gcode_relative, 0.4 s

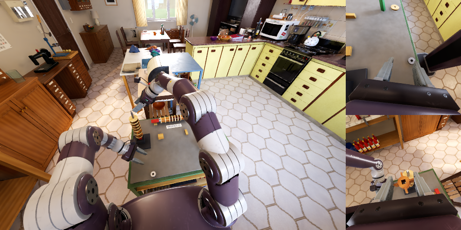R 550 91 409, 11 71 -70, 99 -15 0, 54. L 371 103 137, -23 -68 -70, -95 31 0, 52. Base. Camera 23 -15 834, 69 -14 -71, -19 -98 0

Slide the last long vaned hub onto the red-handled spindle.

T1 G91 G1 X0.4 Y0.1 Z0.5 A0.0 B0.0 C0.0 S47.9
T2 G91 G1 X-46.7 Y-29.0 Z-59.9 A0.1 B0.2 C-16.5 S52.4
